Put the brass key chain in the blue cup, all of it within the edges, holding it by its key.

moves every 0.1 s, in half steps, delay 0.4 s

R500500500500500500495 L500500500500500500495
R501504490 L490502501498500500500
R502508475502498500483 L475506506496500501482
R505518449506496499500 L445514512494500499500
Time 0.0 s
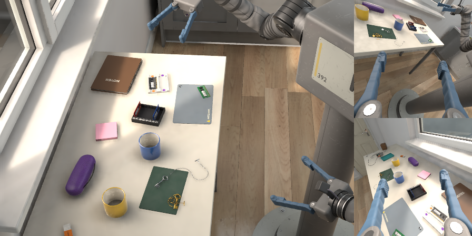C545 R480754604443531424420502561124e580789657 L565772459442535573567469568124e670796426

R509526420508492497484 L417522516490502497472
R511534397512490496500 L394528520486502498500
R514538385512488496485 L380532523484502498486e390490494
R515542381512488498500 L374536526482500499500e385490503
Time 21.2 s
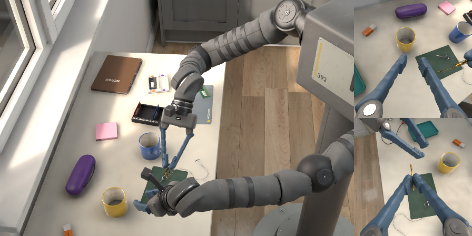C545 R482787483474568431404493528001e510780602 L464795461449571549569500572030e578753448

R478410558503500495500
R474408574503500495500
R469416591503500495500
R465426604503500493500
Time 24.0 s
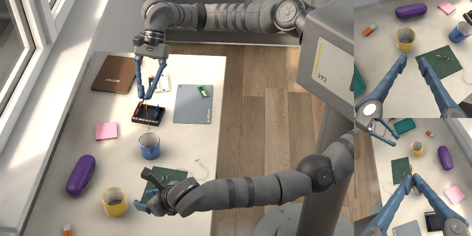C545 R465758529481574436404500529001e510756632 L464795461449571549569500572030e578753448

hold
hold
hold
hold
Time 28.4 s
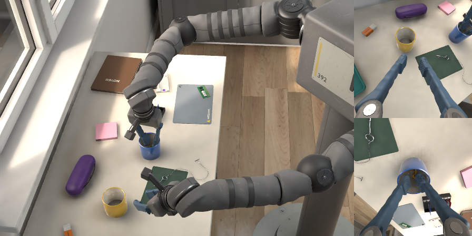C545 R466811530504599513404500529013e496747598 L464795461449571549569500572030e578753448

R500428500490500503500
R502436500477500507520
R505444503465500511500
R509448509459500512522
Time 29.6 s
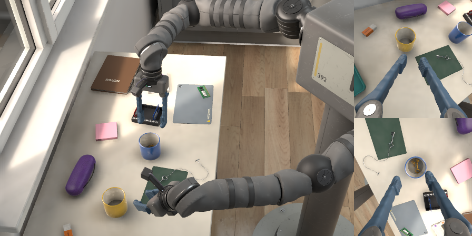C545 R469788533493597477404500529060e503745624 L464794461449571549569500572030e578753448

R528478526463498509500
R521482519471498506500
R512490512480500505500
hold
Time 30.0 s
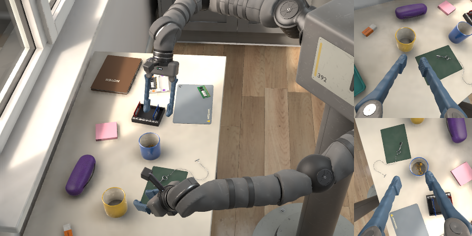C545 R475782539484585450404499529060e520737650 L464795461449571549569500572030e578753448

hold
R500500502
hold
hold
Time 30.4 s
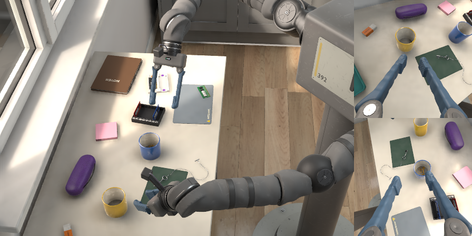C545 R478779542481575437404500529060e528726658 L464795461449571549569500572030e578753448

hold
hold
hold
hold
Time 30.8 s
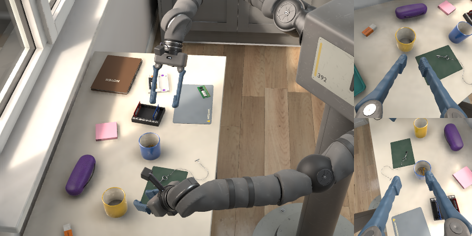C545 R478778543480574436404500529060e529725659 L464795461449571549569500572030e578753448

hold
hold
hold
hold
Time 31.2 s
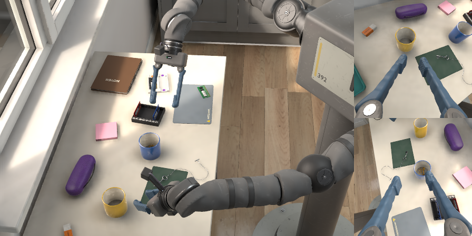C545 R478778543480574436404500529060e529725659 L464795461449571549569500572030e578753448

hold
hold
hold
hold
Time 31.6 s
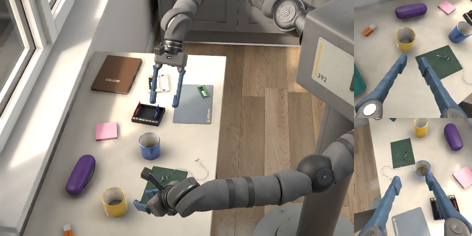C545 R478778543480574436404500529060e529725659 L464795461449571549569500572030e578753448

done
